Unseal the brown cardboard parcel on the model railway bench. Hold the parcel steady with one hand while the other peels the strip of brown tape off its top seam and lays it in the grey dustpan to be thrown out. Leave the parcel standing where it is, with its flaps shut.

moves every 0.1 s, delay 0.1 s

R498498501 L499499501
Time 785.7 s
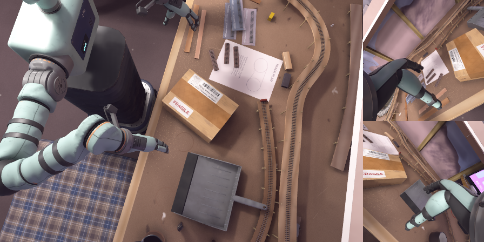C578 R478676271500600500599500485081t513490603i518589604m503590605e390654248 L500671371500600500401500516081t513510603i518411604m503410605e478632450

Lt506497501i500497499m500499500
Lt531478501i501492497m500492499
L499498502t548452489i503479488m500478494
R499498502 Lt542431472i504474481m500472489
Lt510425460i504477481m500475486
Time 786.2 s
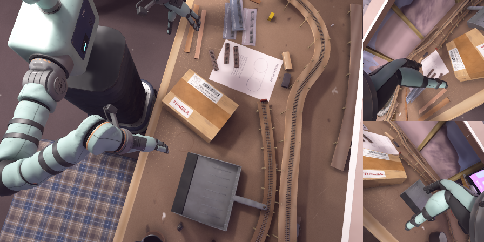C578 R478676271500600500599500485081t513490603i518589604m503590605e390655248 L500671371500600500401500516072t553480601i520397598m503395602e478632450

Lt489446468i502488488m500482486
Li501494493
Lt488490496m500495495
R498499501 Lt492496499
hold
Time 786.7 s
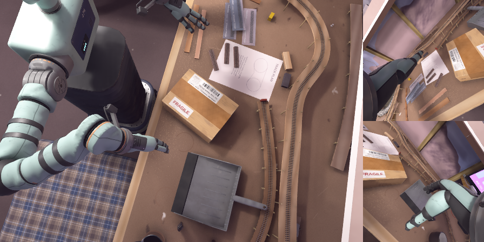C578 R478676271500600500599500485081t513490603i518589604m503590605e390654248 L500671371500600500401500516025t551415563i522382585m503372586e478632450

Re503508497 Lt497498499
Re508515495
Re510517495
R500501505t500505501i500495501m500495500e510512497 L501502499500502499500
R503505515499501498500e507503499 L504508496500507498500t501500500
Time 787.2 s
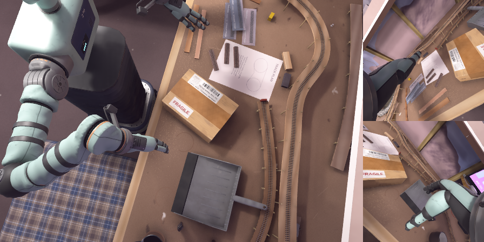C578 R478676272500600500599500485081t513490603i518589604m503589605e393660246 L500671371500600500401500516023t547413562i522382585m503372586e478632450

R507511527498503496500i500495501m500495500e510495501 L509516493500513497500
R510517539498505495500t500504500i500496500m500495500e523502500 L514525490500519495500
R513521546498505494500t500507501i500496501m500498500e540518499 L518530488500523494500
R514523549498505494500t500502500i500499500m500499500e551525501 L519532486500524494500t499500500
R514522549499505494500t500505501i500497500m500498500 L519532485499524494500
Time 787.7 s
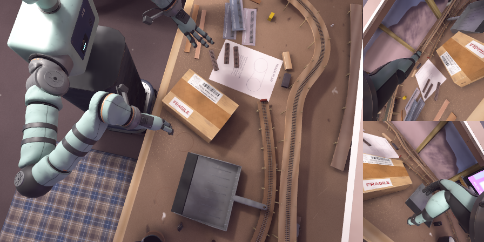C578 R484685290508600496597492477070t513498605i518581606m503582605e404663246 L508683365508600500412507546023t548413562i522382585m503372586e484647450

R513522548499505493500t500512501i500493501m500495500 L518531485499524494500
R512522549498505493500t500499500i500501500m500499500 L516531485500524494500
R512521550498505494500i500503499 L517531486500524493500t498499500
R513522549498505494500t500493499 L518531486499524493500
R513523548498505494500e553512538 L518531486499524494500t501500500
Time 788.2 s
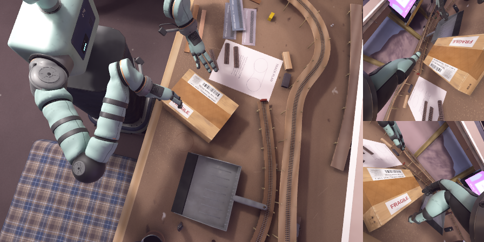C578 R492698316519598491593479469067t513500605i518580606m503580605e435672255 L518701356518598495443515581023t546413562i522382585m503372586e489670450

R512522546499505494500 L518530486500523494500t501500500
R511520543499504494500e539494541 L516528487500521494500
R509515536499504495500e530482537 L513522489499517495500
R505511526499503497500e521486530 L509516492499513497500
R502507517500502498500 L505510495500509498500t501500500
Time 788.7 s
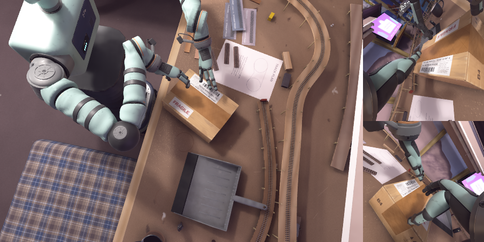C578 R499709338528595486587468462070t513498605i518581605m503581605e459670277 L528716348523596487478518596023t547413562i522382585m503372586e489685445

R500503507 L501504498500504498500
R499499501
hold
Lt499500501i500498497
hold
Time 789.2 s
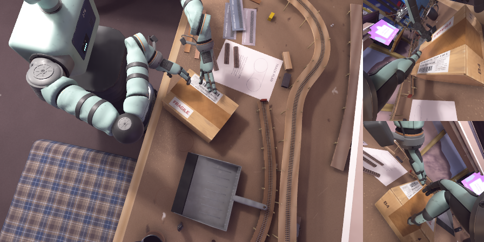C578 R499711341529595486586468461070t513498605i518581605m503581605e462668283 L529719347524596485484519597024t548413562i522382584m503372586e489687444

hold
R498497501 L498497501
Lt501500500
Lt499500500
hold
Lt498499500
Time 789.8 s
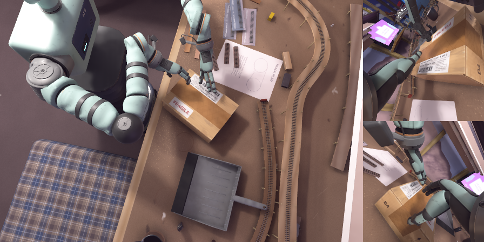C578 R499710341529595486586468461070t513498605i518581605m503581605e462668283 L529718348524596485484519597024t548413563i522382585m503372586e489687444

hold
R500505500 L500506500
R502513500500499500500 L501517499
R504515498 L501521499t501500500
R505513497 L500521500500499500500
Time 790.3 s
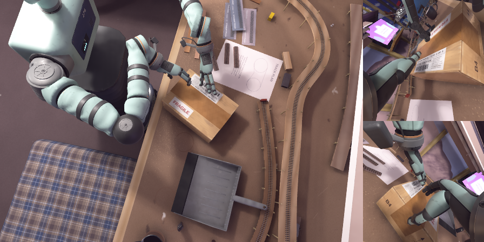C578 R500715341529595486587468462070t513498605i518581605m503581605e462671282 L529723347524596485484519597023t546413563i522382585m503372586e488689443

R505508496 L499518501
R505503495 L498515503
R506500494 L499514503t499499500i502500499
R508500493 L500512502t500500501m501502502
R508499493 L500511501t500501502i503504504m502503503
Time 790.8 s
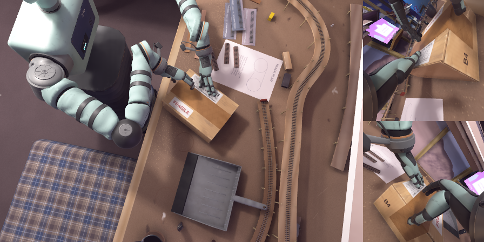C578 R504718338529595486587468462070t513498605i518581605m503581605e460677280 L529730348524595482483522596026t547411560i520376577m502368582e487695444

R507499494 Lt501502502i504504504
R504499496 Lt500501502i504504505m503502503
R502499498 Lt501502503i505505505m503503504
Rt499506501 Lt500502503i505505505
Rt498507501 L500508501t500502504i505506505m503504506
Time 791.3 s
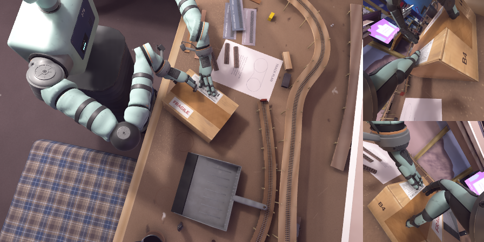C578 R506718336529595486587468462075t514493604i518581605m503581605e459678278 L529731348524595481483523596027t547411559i520376577m503368581e487696445

Rt498508501 Li506506506m503505506
R502501498t498509501 L500510501t500503506i506507506m503506508
R504504496t498510501 L500512501i506508508m503508510
R504502496 L500513501t500504507i505510509m503509510
R504499496t497512501 Li505509509m503509510
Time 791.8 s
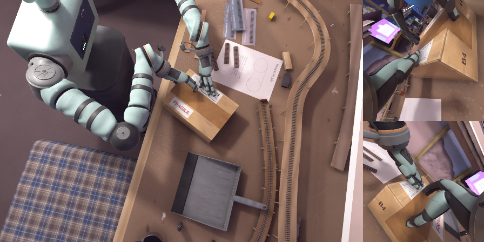C578 R506719336529595486587468462075t514493604i518581605m503581605e459678278 L529731348524595480482524595026t546411559i522376576m503368582e486696445

R505498496 L501513501t501505507i505509509m504510510
R505497496499500499500t496514502 Lt501505507i505509510m504510511
Rt496515502 L501513502
R504496497t495517502 L500513502i505509511m505510511
Rt495519502 Lt500505507i505510511m505511511
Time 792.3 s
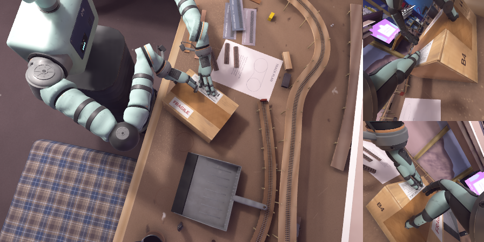C578 R507718336529595486587468462077t514491603i518581605m503581605e459678278 L529731348523595480482525595026t546411560i523377576m502368582e486697445

R503496497t495520502 Lt500505508i505511512m505511512
R503495497t495522502 L500513503t501506508i505513513m505512512
R504494497t495523502 Lt501506508m505512512
R504494497t495524501 Lt502506508i505512513m505512512
R504495496t494526501 Li505513513m505513512
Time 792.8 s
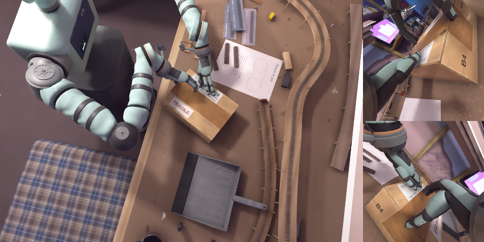C578 R507717336529595486587468462077t514491603i518581605m503581605e459677278 L529730348523595479482525595026t545413562i522378579m503370584e486697445

R505495496t494527501 Li505512512
R505496496t494527500 Lm505513512
R506496495t494528500 Li505512512
R506496495t494528500
R507495495t493529500 Li505513512
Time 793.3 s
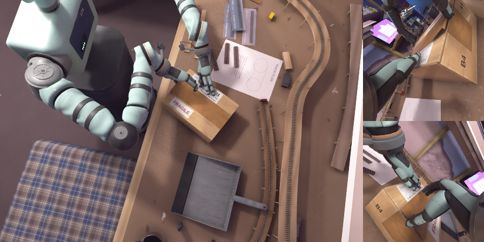C578 R506715336528595486587468462075t514493604i518581605m503581605e459676278 L528730348524595479482525595026t544412563i522378580m503371585e486697445

R507496495 Lt504506507m505513512
R506497494 Li505513512
R505499492t493529500 Li505513513m505513512
Rt494526500 Lt504505506i505514513
Rt494526500
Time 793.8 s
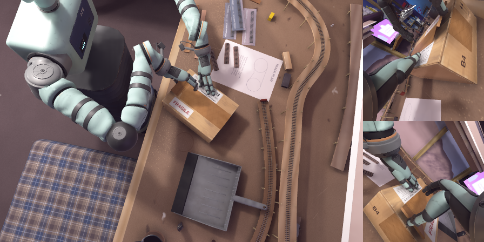C578 R506713335528595486587469461073t514495604i518581605m503581605e458675277 L528730348524595479482525595025t544412563i523378580m504371585e486697445

Rt493526500 Lt506506505
Lt506507506
Lt507508506
R506505494 Lt506506505
R506507494 Lt507506505
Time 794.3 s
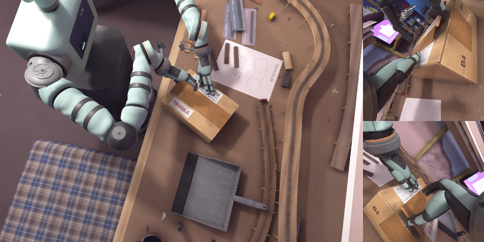C578 R506713335528595487587469461073t513496604i518581605m503581605e458675277 L528730348524595479482526595025t544413563i523379580m504371586e486697445

R506508494t492527500 Lt508506505m504512512
R507507493 Lt508506504
Lt507506504i504514512
R507502493 Lm504511511
R506499493 Lt509507504i504515513
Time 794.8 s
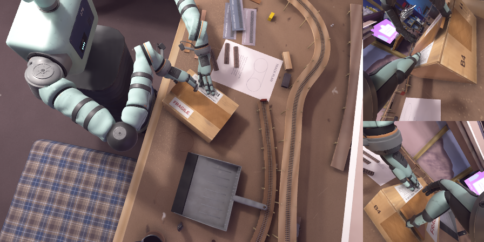C578 R506714336528595487587469461075t513493604i518581605m503581605e458676277 L528730348524595479482526595026t544413563i523378580m504371585e486697445

R505498494 Lt510507504
R504499495t491530500 Lt512508503m504512512
Rt491529500 Lt507505504i503516514m503513512
Lt509506504m503512511
R505504494t492526500 Lt503503504
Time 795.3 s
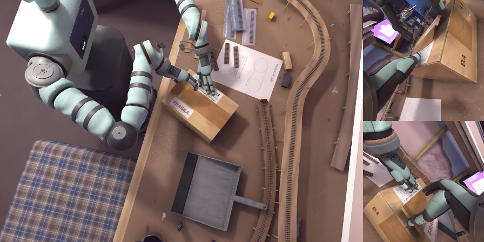C578 R506712336528595486587469461072t512496604i518581605m503581605e458674277 L529730348524595479482526595026t546414563i523379580m505371586e486697445

Lt502503503
R504502494 Lt502503503i502517514m502513511
R504499495t492525500 Lt504504503
R504497495 Lt500502503i503517515
R505496495 Lt499501503m503513512
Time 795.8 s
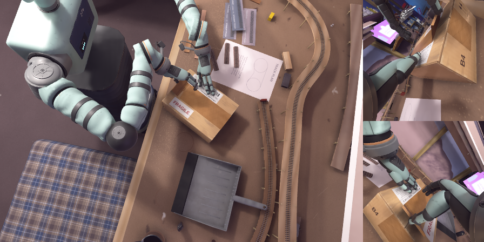C578 R506711336528595486587469461068t511500605i518581605m503581605e458674277 L528730348524595479482526595026t545414563i522379580m504371585e486697445

R505496494t493519499 Lt498500503i503517515m503514512
R504494495t503494500 Lt501501503
R502493495t507482500 Lt497500503i503518516m503514513
R501494494t507481500 Lm503514513
R500496493 Lt496500502
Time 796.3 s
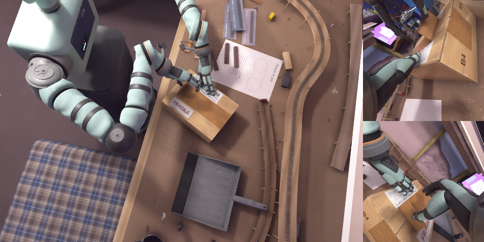C578 R508708333529595485586467462062t510506605i518581605m503581605e457672276 L529730348524594478483527595024t544412563i522379580m504372586e486697446

R500498492 Lt498501502m503513512
R499500493
R499501494
R499501496 Lm504513512
R500502498
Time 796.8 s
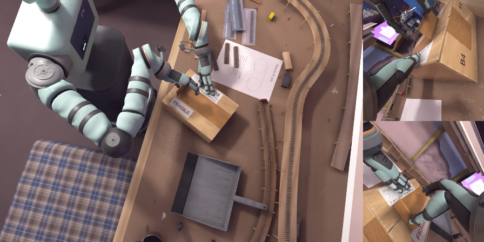C578 R507708329529594485586467462070t512498605i518581605m503581605e455672273 L529730348525594478483527595024t543412563i522379580m503371586e486697446

Lt499501501
Li503519516
hold
Lt501501502
Lt503502502m504513512
Lt502501501
R501501499 Lt501501501
R502501499 Li503520516
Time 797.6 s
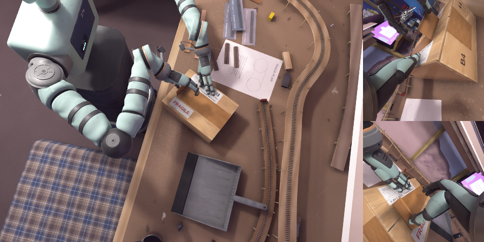C578 R507709329529594485586467462070t512498605i518581605m503581605e455672272 L529730348525594478483527595025t542412563i522379580m504371586e486697446

Lt502501501
Lt501501501
R501500499 Lt502501501i503521516
Lt501500501
R500500500t501502500i500496500m500497500 Lt502501501
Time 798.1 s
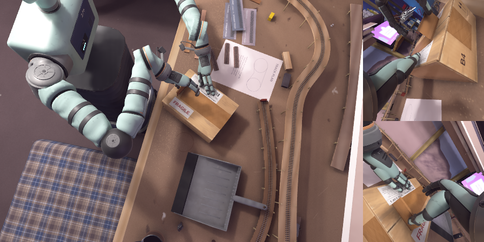C578 R508709329529594485586467462070t512498605i518581605m503581605e455672272 L529730348525594478483527595024t542412563i522379580m504371586e486697446

R499503503t501504500i500494500m500495500 Lt499500500i503521517
R498507506i500494500m500495500
R498508506500501500500t500504500i500494500m500495500 Li503522517
R499506506t500504500i500494500m500495500 Lt500500501i503522517
R498505505t500504500i500494500m500495500 Lt502501501
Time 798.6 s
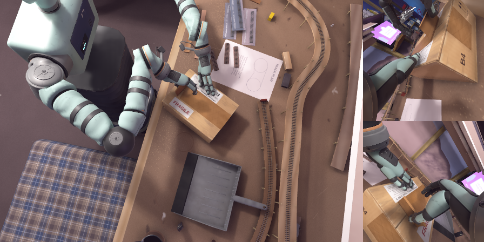C578 R506712331529594485586467461058t513503605i518573605m504575605e456674274 L529730348525594478483527595024t542412562i522379580m504371585e486697446

R497504503t500504500i500495500m500495500 Lt500500501i503522518
R498502502t500504500i500495500m500495500
Rt500504500i500495500m500495500
Rt500504500i500495500m500495500 Lt500501500i503523518
Rt500504500i500495500m500495500
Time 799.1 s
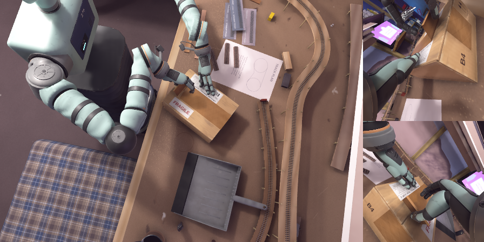C578 R505713333529594485586467461044t513509605i518565605m504567605e457675275 L529730348525594478483527595024t542411563i522379580m504371585e486697446

Rt500504500i500495500m500495500 Li503523519
Rt500504500i500496500m500495500 Lt501500500i503524519m503513512
R499500500t500505500i500496500m500495500 Lt504501500
R498500500t500505500i500496500m500495500 Lt503501500
R498501501t500505500i500496500m500495500 Lt501501500
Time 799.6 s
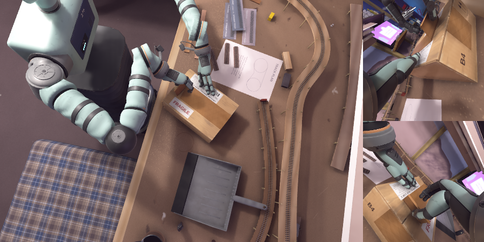C578 R505713333529594485586467461031t513515605i518558605m504559605e457674275 L529730348525594478483527595025t543412562i522379580m504371586e486697446

R498501501t500505500i500496500m500495500 Lt501500500
R498500501t500506500i500496500m500495500 Lt503501501
R498500501t500506500i500496500m500495500 Lt498499500
R498501501t500506500i500495500m500495500 Lt501500500i503525519
R498501501t500506500i500495500m500495500 Lt500500501
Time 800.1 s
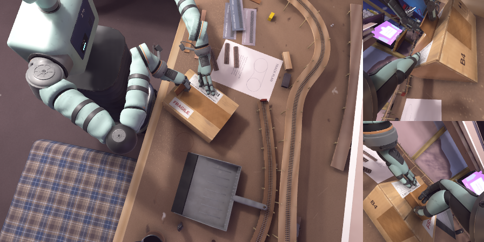C578 R503714333530594485586467461016t513523605i518552605m504552605e457674276 L529730348525594478483527595025t543412562i522379580m504371586e486697446

R498501501t500506500i500495500m500495500 Lt502500501
R498501501t500506500i500495500m500495500 Lt502500500
R498500500t500506500i500495500m500495500 Li503526519
R498500500t500506500i500495500m500495500
R498501501t499506500
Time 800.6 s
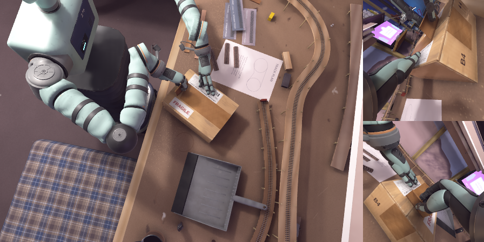C578 R502714334530594485586467461000t513531605i518545606m504544606e458674276 L529730348525594478483527595024t545412562i522379581m504371586e486697446

R498501501t500507497i500495497m500498498 Lt501501500m503512512
R498502501t501518492i499487494m500495497
Rt503527485i498481489m500492494
Rt503527485i497480489 Li503526519m503513512
Lm503514513
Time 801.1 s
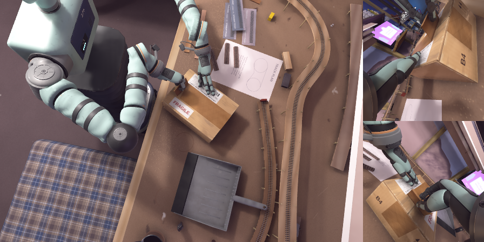C578 R501715334530594485586467461000t514536604i519544605m502541604e458674276 L529730348525594478483527595025t546413562i522379581m504371586e486697446

R499499501t502524487 Lm503514512
hold
Lm503513511
Lm503511510
R500495500 L500514502
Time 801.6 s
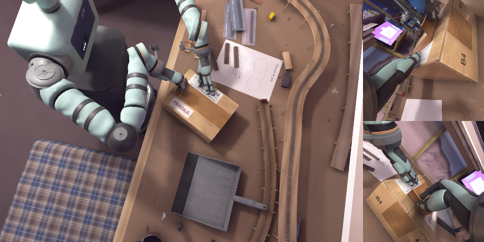C578 R501715334530594485586467461000t514536604i518544605m502541604e458674277 L529730348525594477484527595025t546413562i523379581m504372586e486697446

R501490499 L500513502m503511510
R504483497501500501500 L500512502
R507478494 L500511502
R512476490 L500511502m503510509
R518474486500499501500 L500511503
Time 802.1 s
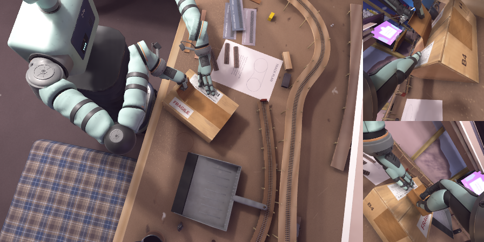C578 R503708332529595486586468461000t514536604i518544605m502541604e457671275 L529730348525594478483526595024t546413562i523380582m504373587e486697446

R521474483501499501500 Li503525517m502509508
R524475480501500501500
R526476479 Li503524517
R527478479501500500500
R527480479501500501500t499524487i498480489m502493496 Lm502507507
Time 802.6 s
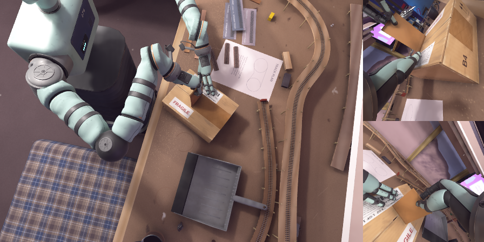C578 R516696322526596487587471461000t515536604i518543605m502541603e452667270 L529729348525595479483526595023t546413562i523381583m504373588e486696446

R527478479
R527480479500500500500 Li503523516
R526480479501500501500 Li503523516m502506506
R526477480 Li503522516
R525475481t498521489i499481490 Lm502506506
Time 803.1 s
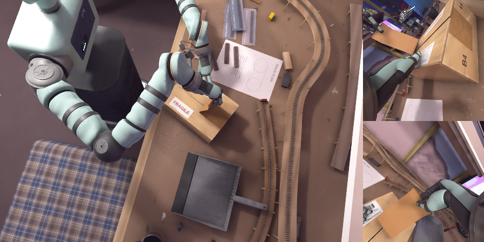C578 R531684310524596489588474460000t515536603i517543605m502541604e452666269 L529729348525595479483525595024t546413562i523380582m504372587e486696446

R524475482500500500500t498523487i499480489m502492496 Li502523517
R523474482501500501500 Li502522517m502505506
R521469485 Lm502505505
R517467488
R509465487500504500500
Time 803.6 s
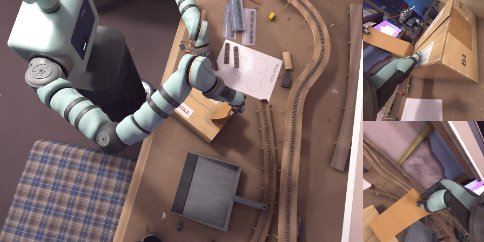C578 R543669301522597490588476460000t514536603i517543605m502540604e455661274 L529730348525595479483525595024t546413562i523380582m504372587e486696446

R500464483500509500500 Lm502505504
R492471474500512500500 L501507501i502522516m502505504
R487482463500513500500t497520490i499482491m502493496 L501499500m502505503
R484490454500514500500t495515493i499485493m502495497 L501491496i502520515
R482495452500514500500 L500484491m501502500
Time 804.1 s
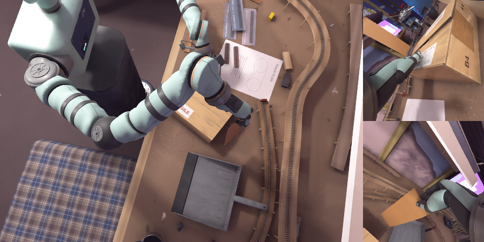C578 R541655286520597487579476444000t514536603i517543605m502541604e454652276 L529728347524595481483523596020t546413562i524385586m505376591e487695445

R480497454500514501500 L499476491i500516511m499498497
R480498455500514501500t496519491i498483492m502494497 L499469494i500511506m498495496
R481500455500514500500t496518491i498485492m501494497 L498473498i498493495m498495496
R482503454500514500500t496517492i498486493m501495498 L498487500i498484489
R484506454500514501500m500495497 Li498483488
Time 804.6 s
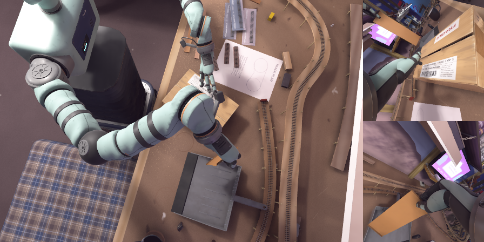C578 R531655259515597484562477425000t513535604i518541605m504542605e446652267 L529716344524596485483519597016t546413562i524397595m504372586e489686441

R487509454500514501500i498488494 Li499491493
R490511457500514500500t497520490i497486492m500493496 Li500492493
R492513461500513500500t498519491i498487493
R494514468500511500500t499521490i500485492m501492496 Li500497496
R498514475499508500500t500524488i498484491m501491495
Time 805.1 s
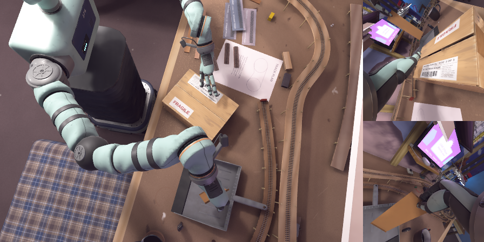C578 R526661234510598482541479411000t512535604i518541604m503543605e443654264 L529716343524596486483519597025t546413562i523380582m503371586e489686440

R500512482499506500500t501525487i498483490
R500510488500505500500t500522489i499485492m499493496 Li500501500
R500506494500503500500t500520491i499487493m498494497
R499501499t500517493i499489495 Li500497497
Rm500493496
